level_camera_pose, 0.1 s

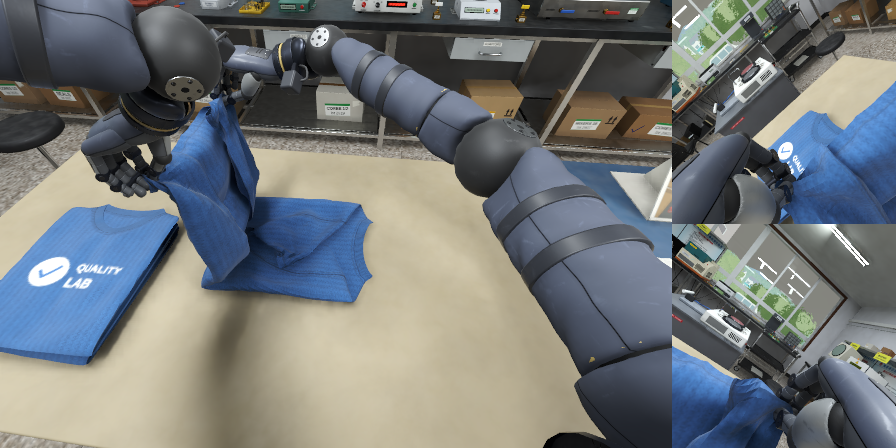R -211 270 550, -58 81 12, -79 -59 16, 0, tips 18 51 119, 24 59 126, 4 55 125, -13 51 122, -28 52 109. L -263 278 332, -13 99 3, 96 13 -25, 0, tips 18 -53 118, 22 -63 127, 4 -56 125, -13 -50 122, -28 -52 109. Base. Head -7 49. Camera 546, 0 75 66, 100 0 0
R447568387442581512421441516000t500500500i500500500m500500500r500500500l500500500 L434570333487599503596513475000t500500500i500500500m500500500r500500500l500500500 B500500500 E500500

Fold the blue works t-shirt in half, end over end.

R446566387441580513422440516000t503525484i495474488m500491495 L431567334487599503596513475000t503477486i498530487m501511494
